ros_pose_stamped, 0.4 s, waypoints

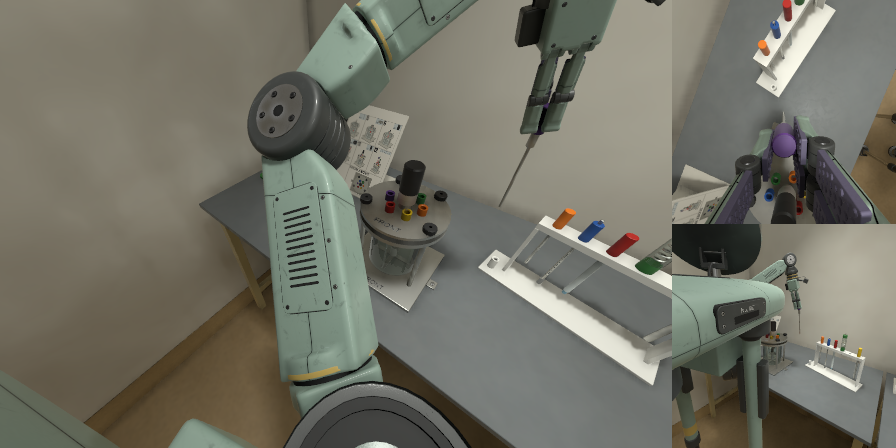R 691 -110 1207, 10 -25 -96, -99 -7 -8, 17. Base. Head 22 45. Camera 232 30 1351, 66 26 -70, 37 -93 0
pose: {position: {x: 0.6908, y: -0.1104, z: 1.2065}, orientation: {x: 0.722, y: -0.678, z: 0.125, w: 0.059}}
gripper: {position: 0.0170}
base: {forward: 0.0000, left: 0.0000, turn_left: 0.000}
head: {pan: 0.378, tilt: 0.778}

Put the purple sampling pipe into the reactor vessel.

pose: {position: {x: 0.7087, y: 0.0376, z: 1.2185}, orientation: {x: 0.763, y: -0.624, z: 0.166, w: 0.014}}
gripper: {position: 0.0002}
